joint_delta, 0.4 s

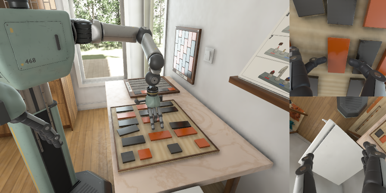R joints -36 134 43 117 -71 30 61, 469 -290 290, 0 0 -100, 0 100 0, 126, tips 0 -75 145, 23 74 147, 0 74 147, -23 74 147. L joints 82 61 -104 112 -72 -12 93, 437 321 19, 0 0 -100, -69 72 0, 52, tips 0 35 132, 23 -100 132, 0 -34 134, -23 -102 129. Torso joints 792. Base. Camera 782 -355 520, -45 78 -44, 87 50 0

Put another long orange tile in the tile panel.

L492494498494507493499501t500500501i500497497m500500500r500500500 B500500500
